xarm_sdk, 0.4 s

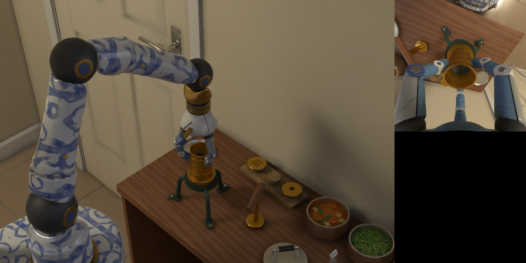R 473 -74 982, 0 0 -100, 32 95 0, 51, tips 0 -33 146, 29 16 146, -29 17 146. Base. Camera -466 -923 2117, 57 52 -64, 65 -76 -3
arm.set_servo_cartesian([473.0, -73.6, 982.5, -179.9, 0.0, 161.6])
arm.set_gripper_position(305)
arm.move_thumb(0.0, -33.3, 146.1)
arm.move_index(29.3, 16.1, 146.2)
arm.move_middle(-28.9, 17.3, 146.3)
base.move(0.0, 0.0, 0.0)

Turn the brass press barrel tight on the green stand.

arm.set_servo_cartesian([473.1, -74.5, 982.0, -179.9, 0.0, 106.9])
arm.set_gripper_position(215)
arm.move_thumb(0.0, -12.6, 138.5)
arm.move_index(1.3, 3.0, 133.2)
arm.move_middle(-2.2, 1.3, 133.6)
base.move(0.1, 0.0, 0.0)
